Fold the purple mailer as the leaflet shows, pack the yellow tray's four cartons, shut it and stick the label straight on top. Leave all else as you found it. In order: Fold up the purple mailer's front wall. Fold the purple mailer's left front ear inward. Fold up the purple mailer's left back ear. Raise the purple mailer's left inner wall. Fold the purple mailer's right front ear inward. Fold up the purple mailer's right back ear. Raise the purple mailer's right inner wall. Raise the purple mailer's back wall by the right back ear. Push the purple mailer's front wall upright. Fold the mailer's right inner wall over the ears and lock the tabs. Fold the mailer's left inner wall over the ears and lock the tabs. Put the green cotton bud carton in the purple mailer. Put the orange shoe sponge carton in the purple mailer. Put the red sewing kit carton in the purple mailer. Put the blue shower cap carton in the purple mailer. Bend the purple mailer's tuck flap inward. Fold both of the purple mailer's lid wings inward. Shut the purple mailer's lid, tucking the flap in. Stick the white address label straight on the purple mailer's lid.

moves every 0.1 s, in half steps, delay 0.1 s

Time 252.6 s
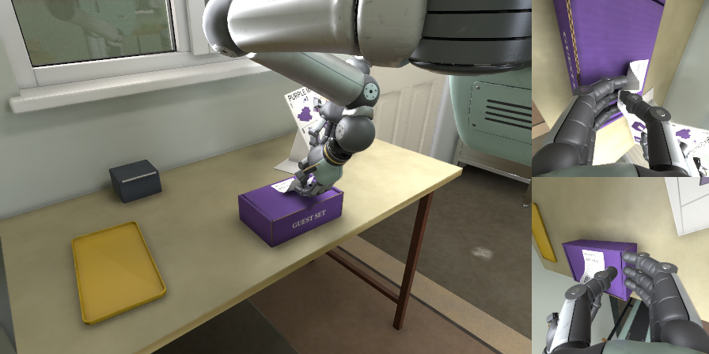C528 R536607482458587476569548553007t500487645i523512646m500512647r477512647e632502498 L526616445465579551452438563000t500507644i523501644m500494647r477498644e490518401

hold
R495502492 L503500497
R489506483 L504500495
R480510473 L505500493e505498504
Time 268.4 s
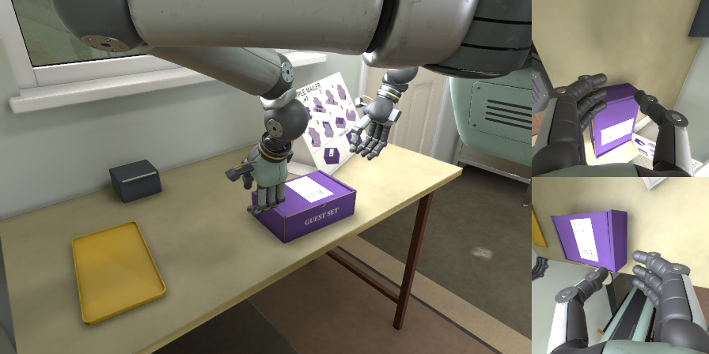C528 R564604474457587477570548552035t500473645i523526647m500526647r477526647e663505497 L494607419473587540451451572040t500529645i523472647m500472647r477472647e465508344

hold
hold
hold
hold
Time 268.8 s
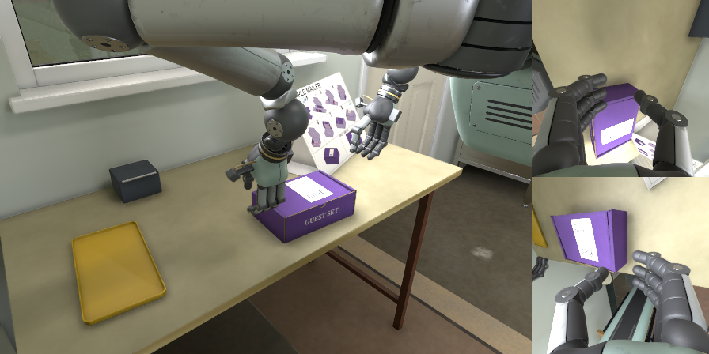C528 R564604474457587477570548552035t500473645i523526647m500526647r477526647e663505497 L494607419472587540451451572040t500529645i523472647m500472647r477472647e465508345

hold
hold
hold
hold
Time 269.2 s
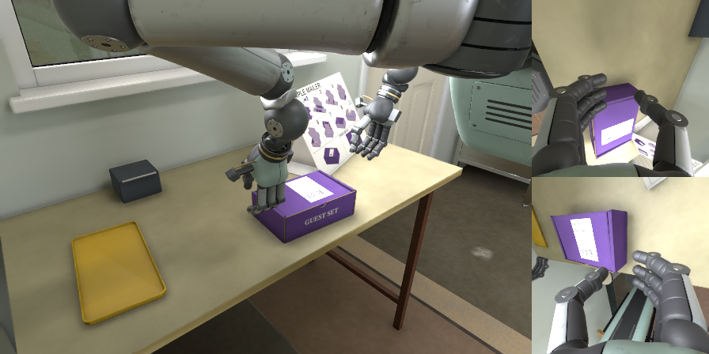C528 R564604474457587477570548552035t500473645i523526647m500526647r477526647e663505497 L494607419472587540451451572040t500529645i523472647m500472647r477472647e465508345

done
